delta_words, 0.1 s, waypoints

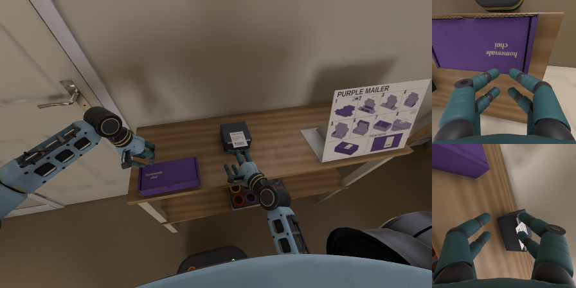R 63 541 332, -45 39 80, 19 -84 51, 45, tips 18 -29 131, 19 32 131, -19 32 132, -19 -32 132. L -260 525 326, 16 98 9, -96 17 -20, 14, tips 19 15 131, 19 -15 131, -19 -15 131, -19 15 131. Base. Head -12 53. Camera 1424, 0 80 60, 100 0 0

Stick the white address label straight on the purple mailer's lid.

R right 22 down 1 away 4 tipaway 17 cw 8 tipright 10 close 21t500512500i500488500m500487500r500513500 L right 1 tipaway 0t500500500i500500501m500500501r500500500 B500500500
